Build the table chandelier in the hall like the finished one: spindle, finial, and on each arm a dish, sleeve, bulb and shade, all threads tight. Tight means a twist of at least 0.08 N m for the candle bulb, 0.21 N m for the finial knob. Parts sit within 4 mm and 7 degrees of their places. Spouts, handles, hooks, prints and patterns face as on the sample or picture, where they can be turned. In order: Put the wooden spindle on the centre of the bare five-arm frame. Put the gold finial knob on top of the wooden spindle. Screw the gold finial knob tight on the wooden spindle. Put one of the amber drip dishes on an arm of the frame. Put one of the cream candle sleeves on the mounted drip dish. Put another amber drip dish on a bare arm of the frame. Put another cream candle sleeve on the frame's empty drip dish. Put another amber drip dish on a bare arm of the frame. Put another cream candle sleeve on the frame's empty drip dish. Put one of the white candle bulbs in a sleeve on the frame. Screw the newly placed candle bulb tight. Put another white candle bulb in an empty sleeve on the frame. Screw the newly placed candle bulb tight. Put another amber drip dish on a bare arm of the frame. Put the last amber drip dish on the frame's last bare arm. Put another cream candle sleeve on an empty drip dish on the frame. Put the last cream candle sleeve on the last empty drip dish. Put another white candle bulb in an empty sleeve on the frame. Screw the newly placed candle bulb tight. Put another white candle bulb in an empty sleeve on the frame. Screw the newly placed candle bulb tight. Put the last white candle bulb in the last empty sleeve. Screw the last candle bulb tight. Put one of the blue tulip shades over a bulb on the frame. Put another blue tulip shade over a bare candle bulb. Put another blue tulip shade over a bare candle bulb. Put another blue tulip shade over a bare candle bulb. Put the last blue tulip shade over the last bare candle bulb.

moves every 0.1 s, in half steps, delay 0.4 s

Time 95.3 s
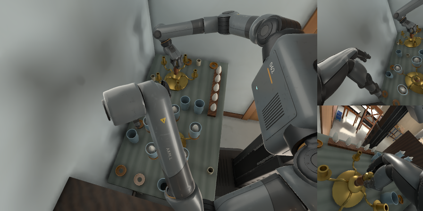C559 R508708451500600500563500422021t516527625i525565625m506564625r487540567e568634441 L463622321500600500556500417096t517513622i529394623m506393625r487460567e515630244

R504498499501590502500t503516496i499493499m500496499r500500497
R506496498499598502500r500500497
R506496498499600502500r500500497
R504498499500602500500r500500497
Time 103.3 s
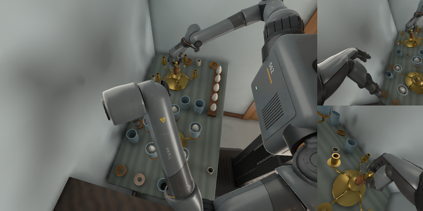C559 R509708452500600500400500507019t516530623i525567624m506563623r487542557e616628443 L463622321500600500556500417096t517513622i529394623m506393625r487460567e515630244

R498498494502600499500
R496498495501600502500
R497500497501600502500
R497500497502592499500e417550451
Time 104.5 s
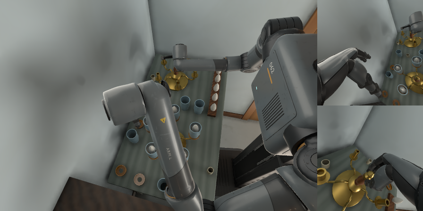C559 R509708451500600500506500600018t516529623i525566625m506561623r486543557e597669410 L463622321500600500556500417096t517513622i529394623m506393625r487460567e515630244

R496498499500490500500t500499500i500501500m500501500
R496500499500484500500t500499500i500502500m500502500
R496500499500464500500t500498500i500502500m500502500
R498500499500440500500t500498500i500503500m500502500e558472533
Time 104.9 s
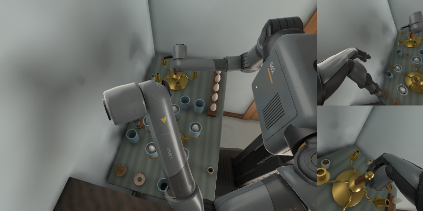C559 R509708451500600500503500600020t516528623i525567625m506562624r486543557e597669410 L463621321500600500556500417096t517513622i529394623m506393625r487460567e515630244

R502498499500416500500t501495500i500504500m500506500r500499503
R504498499498400501500m500508500r500498506
R504498499498392501500r500498507e572420569
R502498501500390500500m500502501r500499505
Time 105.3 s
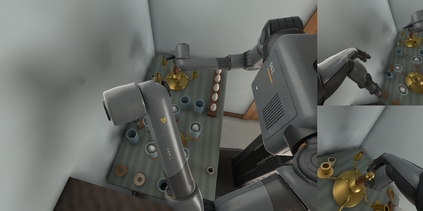C559 R508708451500600500477500597025t516526623i526569625m506566624r486543557e604666414 L463622321500600500556500417096t517513622i529394623m506393625r487460567e515630244

R501500502500398500500r500500504
R498500501498406501500
R500498500498416501500
R501498502498428501500
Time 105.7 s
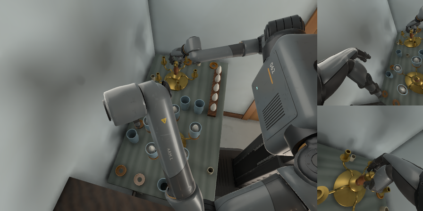C559 R509708451501600500414500552034t517522623i526572625m506573624r487541564e618649429 L464621321500600500556500417096t517513622i529394623m506393625r487460567e515630244

R501498504500438500500
R502496506500440500500
R499496504499434498500e470520503
R498498501498426499500e472564489
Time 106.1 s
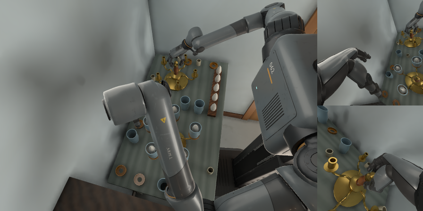C559 R509708450500600500401500490034t517522623i526572625m506572625r487541566e614624445 L463622321500600500556500417096t517513622i529394623m506393625r487460567e515630244

R499500498498418499500
R500498500500404500500
R498498501499394498500
R498500499499390498500
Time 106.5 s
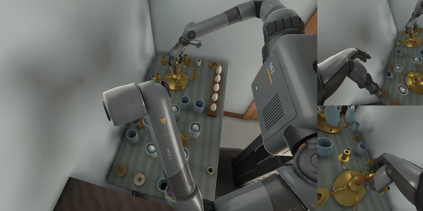C559 R509708451500600500422500437034t517522623i526572625m506572625r487541566e606624447 L463621321500600500556500417096t517513622i529394623m506393625r487460567e515630244

R498500499499390498500
R499498498501390496500e400506485
R498498501503396497500
R499498502501412498500
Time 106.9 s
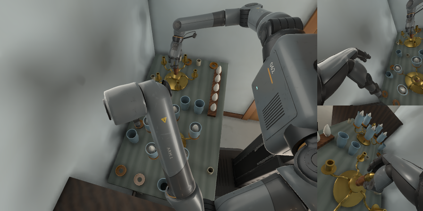C559 R509708451498600500491500400034t517522623i526572625m506572625r487541566e588632446 L463622321500600500556500417096t517513622i529394623m506393625r487460567e515630244

R500498500501434498500
R500498500503466497500
R502500499
hold
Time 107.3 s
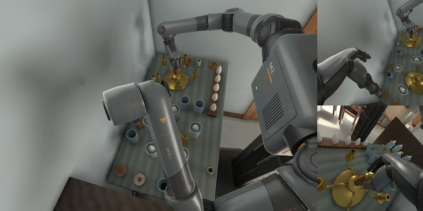C559 R508708451499600499553500415034t517522623i526572625m506572625r487541566e570633442 L463622321500600500556500417096t517513622i529394623m506393625r487460567e515630244

hold
R500500500500500500500
Ri500498500m500498500
R500500500500502500500t500506501i499492500m500493500
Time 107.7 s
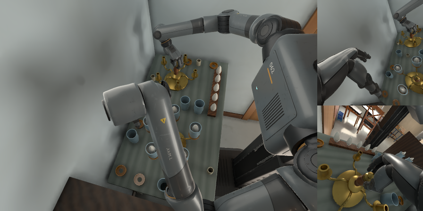C559 R508708451500600500565500424034t517522623i526572625m506572625r487541566e568633441 L463622321500600500556500417096t517513622i529394623m506393625r487460567e515630244

R500500500500506500500t500511501i499487500m500488500
R502500499500508500500t500511500i499494500m500492500
R502500499500508500500t500499499m500494499
R502500499500524500500t501507498i500495499m500498499e510494507
R502500499500546500500t501512497i499493498m500497498r500500498
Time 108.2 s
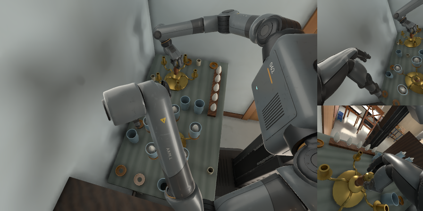C559 R508708451500600500564500424027t517524624i525567625m506568625r487541566e568633441 L463622321500600500556500417096t517513622i529394623m506393625r487460567e515630244

R502500499501570502500t502515497i499493498m500496498r500500497
R502500499501590502500
R502498501498598501500r500500497
R504498501498600501500t503515496i499493498m500495498r500500497e586480515
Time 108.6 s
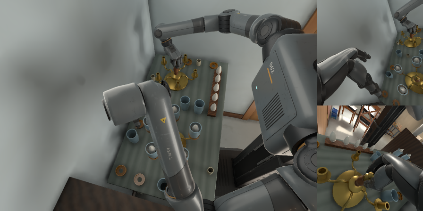C559 R508708451500600500548500412021t516526624i525563625m506563625r487541566e571633443 L463622321500600500556500417096t517513622i529394623m506393625r487460567e515630244

R504500501501600502500t504515496
R504500499501600502500r500500497
R504498499501598502500t505514497e579454508
R502498501502596501500
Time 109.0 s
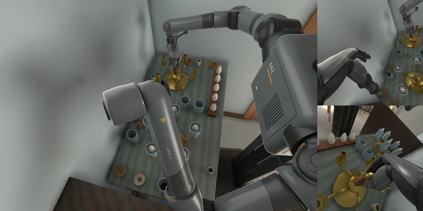C559 R508708451500600500487500401020t515527624i525563625m506563625r487541562e587630446 L463622321500600500556500417096t517513622i529394623m506393625r487460567e515630244

R501500504502584501500t506513497m500492497r500501498
R498500507501570502500e524444505
R498500507501560502500t502510497m500488496r500501498e526486497
R497500505501556502500e543534483
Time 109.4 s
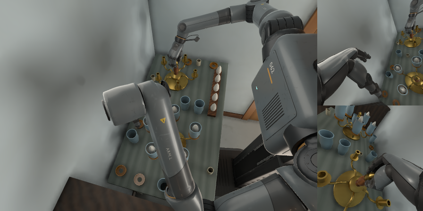C559 R509708450501600500418501443019t516529624i525562625m506566625r487541559e604621448 L464622320500600500556500417096t517513622i529394623m506393625r487460567e515630244

R499500504502562501500
R502500506502570501500
R503500510502576501500t502512497i500498499m500490496r500501500
R503500510504588499500t501510498
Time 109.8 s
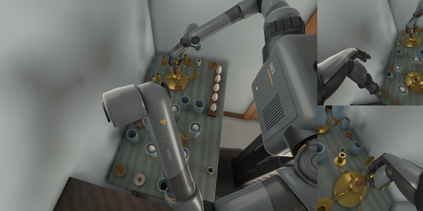C559 R509708450501600499401501488018t517529624i525560624m506566625r487542557e611618447 L463622320500600500556500417096t517513622i529394623m506393625r487460567e515630244

R505500511504596499500m500488495
R508500512504584499500t500508498
R510500512504566499500m500488496 L504498505
R511500509504538499500 L506498507
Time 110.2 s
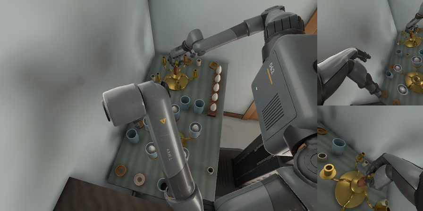C559 R508708449500600498410501543015t518531623i525558624m506567626r486543557e619643434 L463622320500600500556500417096t517513622i529394623m506393625r487460567e515630244

hold
R512500507i500499500m500488495
hold
hold
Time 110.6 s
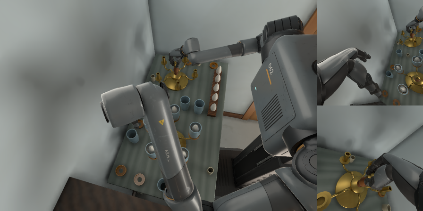C559 R507708450499600499438500579015t518531623i525558624m506568626r486543557e614656424 L462622320500600500556500417096t517513622i529394623m506393625r487460567e515630244

R510500505501498498500t500505499i500499500m500493498 L504498499
R512500507501494498500t500501500i500500499m500499500
R512500507501492498500t500499500i500501500m500501500
R510500505501486498500t500499500i500502500m500502500
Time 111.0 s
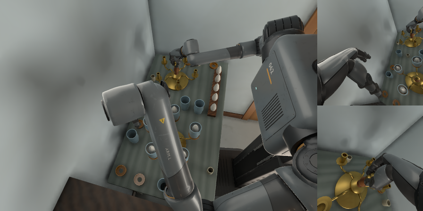C559 R507708450499600500440499580016t518531623i525559624m506567626r486543557e614656424 L463622321500600500556500417096t517513622i529394623m506393625r487460567e515630244

R508500506501472498500t499498500i500502500m500502500
R506500507501456498500t499497500i500502500m500502500
R506500505499438498500t499492500i501509500m500505499r500499503e522436546
R502500501500428500500t499492500i501510500m500502499r500498506
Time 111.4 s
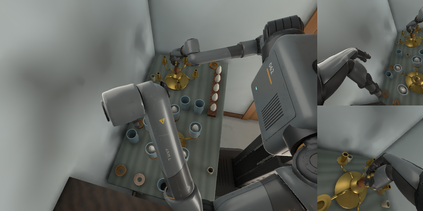C559 R508708451499600500436500577019t519530624i525561624m506569626r486543557e616655425 L463622320500600500556500417096t517513622i529394623m506393625r487460567e515630244

R500498500500434500500t499495500i501510500r500497507
R498498501502448499500t499499500i500503500m500499499r500499506 L499500498
R498498501502470499500i500499500
Rt500501500r500500502
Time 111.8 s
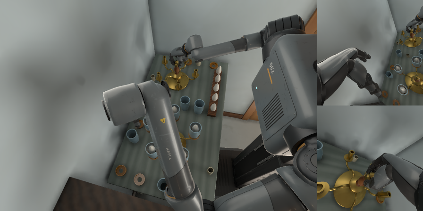C559 R509708451500600500409500542033t517522624i526570624m506573625r487542560e620642434 L463622321500600500556500417096t517513622i529394623m506393625r487460567e515630244

hold
Rr500500501
R502500501 L502498501
L501500502
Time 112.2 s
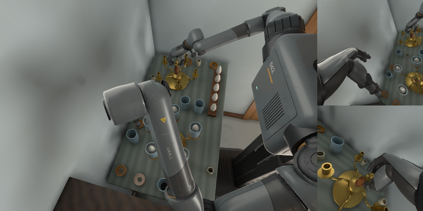C559 R509707451500600500402500518035t517521624i526573624m506572625r487541565e618633440 L463622321500600500556500417096t517513622i529394623m506393625r487460567e515630244

Rt500505500i500496500m500495500
R500500500500502500500
R500500500500506500500t500505500i500496500m500495500
R500500500500508500500t500500499i500496500m500495500
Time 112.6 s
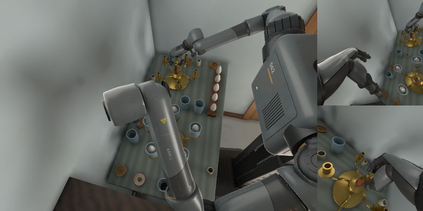C559 R509708451500600500402500518034t517522624i526572624m506572624r487540566e618633440 L463622321500600500556500417096t517513622i529394623m506393625r487460567e515630244

R500500500500510500500t500499500i500496500m500495500
R500500500500512500500i500496500m500495500
R499500498500518500500i500496500m500501500
R501500498500526500500i500495500
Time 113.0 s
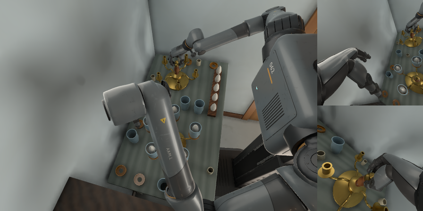C559 R509708451500600500402500522025t517525624i525567624m506566625r487541566e619634439 L463622321500600500556500417096t517513622i529394623m506393625r487460567e515630244

R502500499500532500500t500502499i500500499m500498499
R500500500500538500500t501516496i500494498m500490497r500500499
R500500500501542502500t503529490i499487495m500484494r500500497
R502498499501542502500t504533487i499484494m500481492e490540472
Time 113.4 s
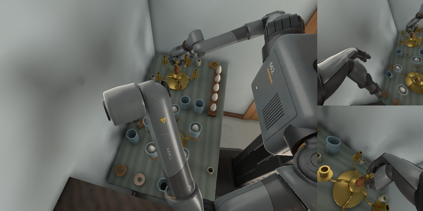C559 R509708451500600500406500535024t517524624i525563625m506566625r487541566e619640435 L463622321500600500556500417096t517513622i529394623m506393625r487460567e515630244

R502498499500542500500t505534486i499485494m500481491r500500497
R502498501499542498500t507535485i499485494m500479490r500500497
R504498501499542498500t509535485r500500497
R504498501502540499500t511535485i499487495r500500497
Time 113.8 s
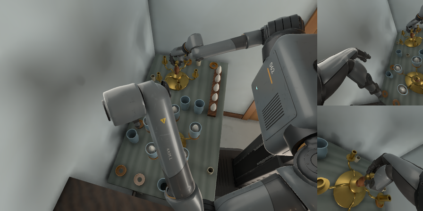C559 R509708451499600500421500561017t515529623i525560624m506565625r487541564e618650428 L463622321500600500556500417096t517513622i529394623m506393625r487460567e515630244

R504498501502530499500
R507496502t513535485i499488495m500477489r500501497 L504498501
hold
R507498502 L504498499
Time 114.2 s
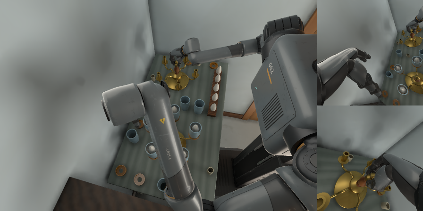C559 R508708451499600500443499582017t510529622i525558623m506566625r487541560e613657423 L463622321500600500556500417096t517513622i529394623m506393625r487460567e515630244

Rt515535485m500476488r500501499
R507496502t508519495i499494498m500487495
R507494502t499500500i500499500m500499500r500500501
R507488502t500499500i500501500m500501500r500499501
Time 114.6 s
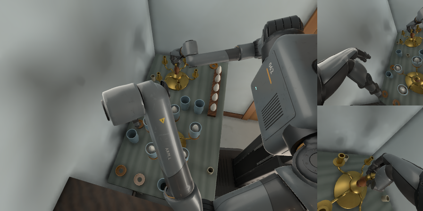C559 R508708451499600501447499585017t510529622i525558623m506566625r487542557e612659422 L463622321500600500556500417096t517513622i529394623m506393625r487460567e515630244

R507482502t500499500i500501500m500501500
R507464504t500499499i500501499m500501499
R508446506t500498499i500501499m500502499e503484516
R512444519500502500500t503492500i501509500m500507499r500499503
R522458539t505488501i501515501m500511500r500499505
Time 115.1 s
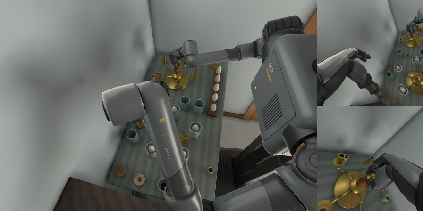C559 R508707451500600500448499585022t510527623i525562624m506568626r487542558e612658422 L463622321500600500556500417096t517513622i529394623m506393625r487460567e515630244

R534486565498502499500t505485501i502519501m500515500r500499506 L499500498
R549518590t503484501i502518501m500516500r500500505
R557538604500502500500t502489501i501512500m500510500e532480503
R560546607502504499500r500500502e526482505
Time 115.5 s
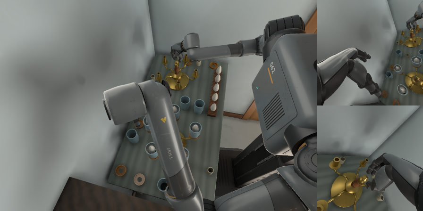C559 R512696456500600501449499586037t513520623i526571624m506575625r487540561e615655425 L463622321500600500556500417096t517513622i529394623m506393625r487460567e515630244

R559552602502506499500t501498500e516488504 L501500502
R553560591
R539576570501502502500
R525600543
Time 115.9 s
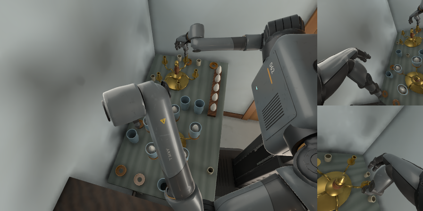C559 R522701475500600500450501587067t516505624i527588625m506589625r487540566e621651426 L463622321500600500556500417096t517513622i529394623m506393625r487460567e515630244

R512608519
R503598503
R497574497
R497546497
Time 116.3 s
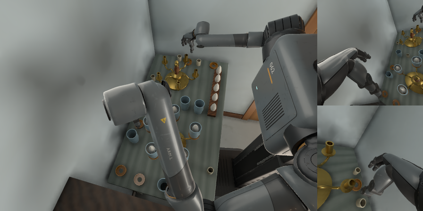C559 R532719493500600499453501588069t517504624i527589625m506590625r487540566e619652425 L463622321500600500556500417096t517513622i529394623m506393625r487460567e515630244

R499522498
R499510498
R499506498
hold
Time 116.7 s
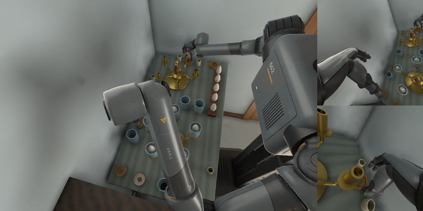C559 R533736494500600500453500588069t517504624i527589625m506590625r487540566e613658422 L463622321500600500556500417096t517513622i529394623m506393625r487460567e515630244

hold
hold
R502522501
R502544501
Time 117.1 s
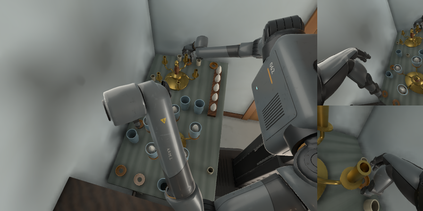C559 R533737494500600500453500588069t517504624i527589625m506590625r487540566e612659422 L463622321500600500556500417096t517513622i529394623m506393625r487460567e515630244

R500546500
R501536502
R500526500
R499514498
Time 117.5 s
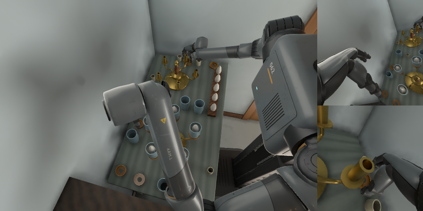C559 R533744494500600500453500588069t517504624i527589625m506590625r487540566e609660421 L463622321500600500556500417096t517513622i529394623m506393625r487460567e515630244

R500504500
hold
hold
R500504500499502498500
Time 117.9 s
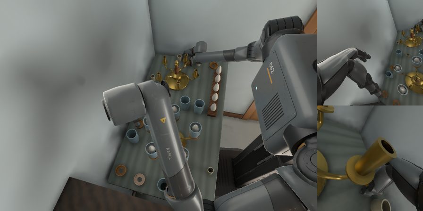C559 R533748494500600500453500588069t517504624i527589625m506590625r487540566e606662420 L463622321500600500556500417096t517513622i529394623m506393625r487460567e515630244

hold
R502502499
Rm500500499
Rt500503500i500497500m500497500
Rt500508500i499492500m500491500
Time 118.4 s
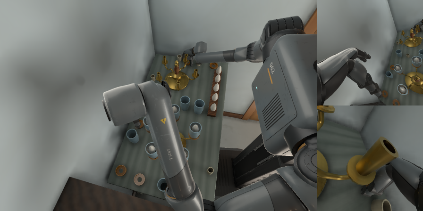C559 R533748494500600500453500588069t517504624i527589625m506589625r487540566e605662419 L463622320500600500556500417096t517513622i529394623m506393625r487460567e515630244

Rt500512500i499488500m500488500
Rt500512500i499489500m500488500
Rt500504500i500499500m500499500
Rt501511499i500497499m500498499r500500498
Rt501518498i500494499m500495498r500500497
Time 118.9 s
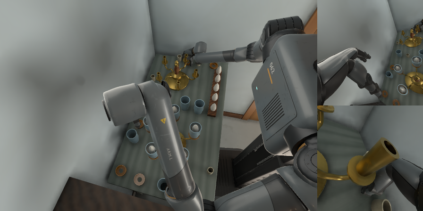C559 R533748494500600500453500589054t517510624i527581625m506581625r487540566e605662419 L463622320500600500556500417096t517513622i529394623m506393625r487460567e515630244

Rt501518498i499493499m500493498r500500497
R501498502t501520497i499490499m500490498r500500497e504494505
R501476502i499489499r500500497e517488510
R499446502r500500497e533482513
R500410500r500500497e547470518
